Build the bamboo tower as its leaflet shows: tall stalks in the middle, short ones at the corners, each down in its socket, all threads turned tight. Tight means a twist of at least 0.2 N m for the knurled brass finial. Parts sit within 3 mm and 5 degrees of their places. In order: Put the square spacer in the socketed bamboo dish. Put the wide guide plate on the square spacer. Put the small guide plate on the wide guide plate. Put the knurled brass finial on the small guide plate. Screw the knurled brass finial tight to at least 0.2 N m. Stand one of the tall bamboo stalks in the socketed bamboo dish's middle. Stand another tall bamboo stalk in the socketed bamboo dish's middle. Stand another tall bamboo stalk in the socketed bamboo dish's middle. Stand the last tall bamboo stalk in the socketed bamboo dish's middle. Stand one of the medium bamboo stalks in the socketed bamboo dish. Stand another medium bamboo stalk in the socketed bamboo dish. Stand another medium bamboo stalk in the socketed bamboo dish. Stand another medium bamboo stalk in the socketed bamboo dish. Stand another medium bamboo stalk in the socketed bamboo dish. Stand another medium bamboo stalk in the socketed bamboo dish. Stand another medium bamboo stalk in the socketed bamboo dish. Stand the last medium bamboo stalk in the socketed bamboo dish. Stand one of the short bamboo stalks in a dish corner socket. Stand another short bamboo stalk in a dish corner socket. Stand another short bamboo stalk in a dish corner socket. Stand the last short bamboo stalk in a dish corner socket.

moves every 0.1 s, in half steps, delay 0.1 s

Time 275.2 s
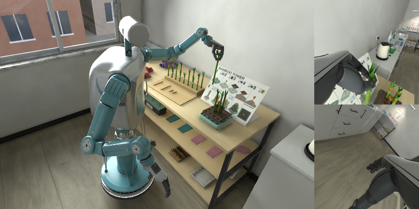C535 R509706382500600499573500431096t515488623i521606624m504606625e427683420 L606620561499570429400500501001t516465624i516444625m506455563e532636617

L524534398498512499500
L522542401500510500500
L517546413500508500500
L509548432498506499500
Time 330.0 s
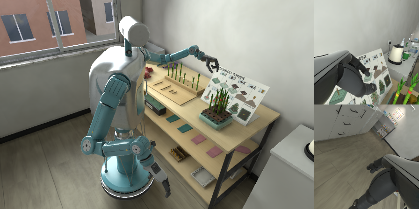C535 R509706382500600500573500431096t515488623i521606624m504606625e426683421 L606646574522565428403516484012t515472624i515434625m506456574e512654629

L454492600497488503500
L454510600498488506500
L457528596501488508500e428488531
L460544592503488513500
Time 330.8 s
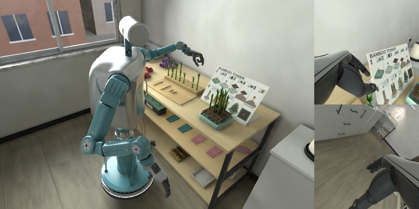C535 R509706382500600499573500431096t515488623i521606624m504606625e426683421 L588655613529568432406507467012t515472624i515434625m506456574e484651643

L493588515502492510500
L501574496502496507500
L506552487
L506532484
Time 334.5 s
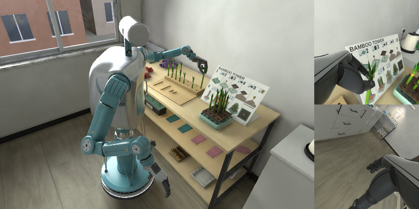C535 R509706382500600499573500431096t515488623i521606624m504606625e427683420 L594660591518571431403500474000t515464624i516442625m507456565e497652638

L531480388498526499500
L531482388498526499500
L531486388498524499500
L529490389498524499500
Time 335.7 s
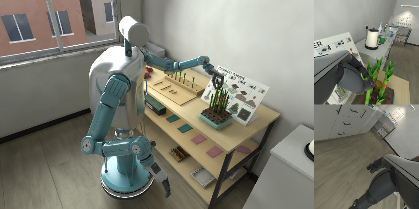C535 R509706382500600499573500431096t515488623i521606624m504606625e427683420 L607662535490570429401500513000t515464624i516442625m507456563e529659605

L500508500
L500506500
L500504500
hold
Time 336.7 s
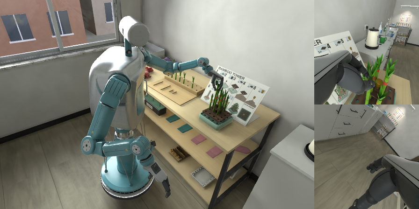C535 R509706382500600499573500431096t515488623i521606624m504606625e426683420 L607665535492570429401501513000t515464624i516442625m507456563e528661605

L500508500
L500508500
L500506500
L500506500
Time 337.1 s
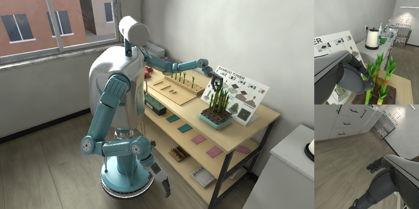C535 R509706382500600499573500431096t515488623i521606624m504606625e426683420 L607667536492570429401503513000t515464624i516442625m507456563e527662606

L500506500
L500506500
L500506500
L500508500
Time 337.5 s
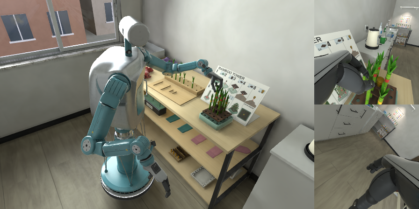C535 R509706382500600499573500431096t515488623i521606624m504606625e426683420 L607668536492570429401503513000t515464624i516442625m507456563e526662606

L500512500
L500512500
L500512500
L500512500
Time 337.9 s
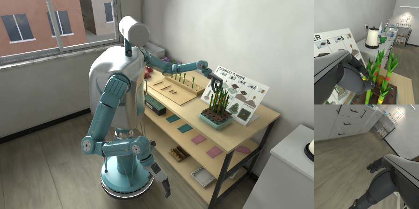C535 R509706382500600499573500431096t515488623i521606624m504606625e426683420 L607670536492570429401503513000t515464624i516442625m507456563e526663606

L500512500
L500512500
L500512500
L500512500
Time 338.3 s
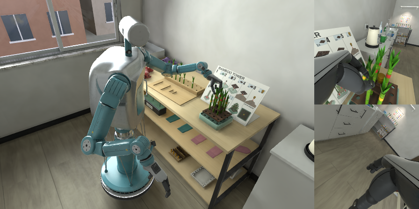C535 R509706382500600499573500431096t515488623i521606624m504606625e426683420 L607672536492570429401503513000t515464624i516442625m507456563e525664605

L500512500
L498512499t501491497i502511496m500499500
L498512499
L500510500
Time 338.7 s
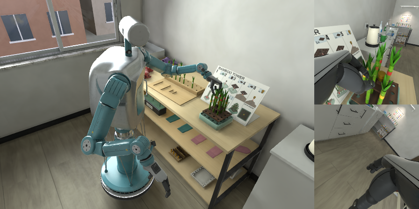C535 R509706382500600499573500431096t515488623i521606624m504606625e426683420 L607675536492570429401503513000t515464624i516442625m507456563e525665605

L500510500
L500512500
L500512500
L500512500
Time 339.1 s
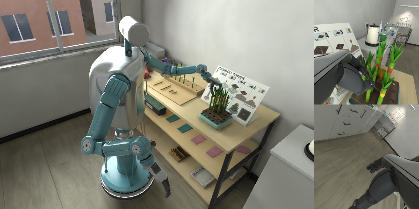C535 R509706382500600499573500431096t515488623i521606624m504606625e426683420 L607677536492570429401502513001t515465624i516443625m507455563e524666605

L498512499
L498512499
L500512500
L500512500501500498500
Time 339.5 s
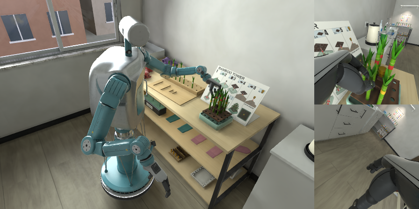C535 R509706382500600499573500431096t515488623i521606624m504606625e426683420 L606680535492570429401503513001t515465624i516443625m507455563e523667605

hold
hold
L499502502i501509497
Lt500496499i500504499
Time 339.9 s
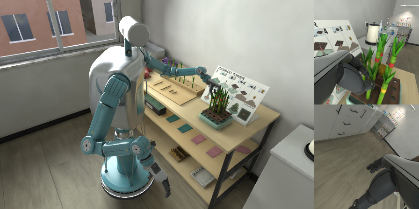C535 R509706382500600499573500431096t515488623i521606624m504606625e426683420 L606681535493570429401503513001t516465624i516443625m507455563e523667605

Lt500501500i500499500
hold
Lt500502500i500498500
Lt500502500i500498500
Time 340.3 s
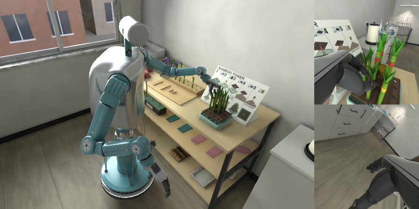C535 R509706382500600499573500431096t515488623i521606624m504606625e426683420 L606682536493570429401503513003t516466624i516441625m507455563e523668605

Lt500504500i500496500
Lt500505500i499494500m500502503
Lm500501503
Lt500503500i499496500m500501507
Lm500500504
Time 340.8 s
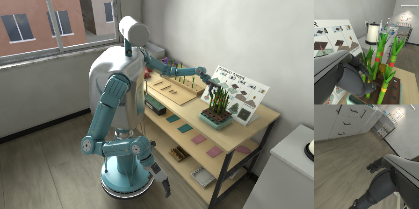C535 R509706382500600499573500431096t515488623i521606624m504606625e426683420 L606682536493570429401503513010t515471624i516436625m507456565e523668605

L502494507
L503484518m500500502
L504474532
L503464547500498497500m500500502
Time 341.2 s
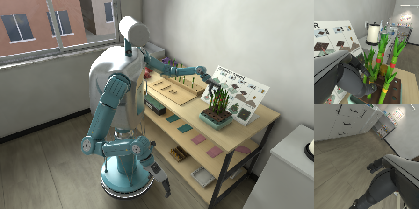C535 R509706382500600499573500431096t515488623i521606624m504606625e426683420 L607680537493570429401503513013t515472624i515433625m507456569e523667606

L492458563504496493500m499500502
L475460578509492486500m499500502
L459464588512486482500m500500502
L446470590514482480500m500500502
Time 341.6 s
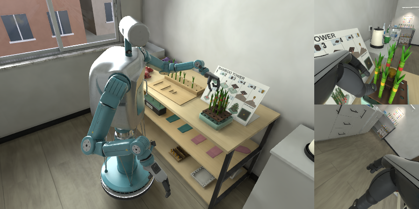C535 R509706381500600499573500431096t515488623i521606624m504606625e426683420 L605672550499572431401508510013t515472624i515433625m506457572e519664615

L440476588515480482500
L436480587517478483500
L434480586519478487500
L434480586519476490500
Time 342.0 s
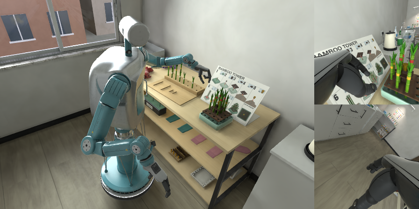C535 R509706382500600500573500431096t515488623i521606624m504606625e426683421 L593667569520579441403522497012t515472624i515433625m506457574e501659633

L438480584519474495500
L440482582519474502500
L441482586519474508500
L443482591521474512500
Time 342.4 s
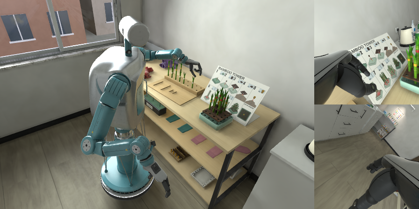C535 R508706382500600500573500431096t515488623i521606624m504606625e426683421 L580662587533584458405528483013t515472624i515433625m506457574e483649644

L444482589522474518500
L447482583522476523500
L448482582521478528500
L446484580520480529500
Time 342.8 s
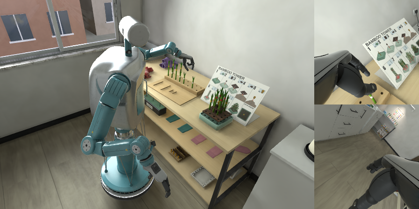C535 R508706382500600500573500431096t515488623i521606624m504606625e426683421 L568659606529593476407521469013t515473624i515433625m506457574e474650644

L445484576518480528500
L441484571518482528500
L440486560517486527500
L442490545512490523500
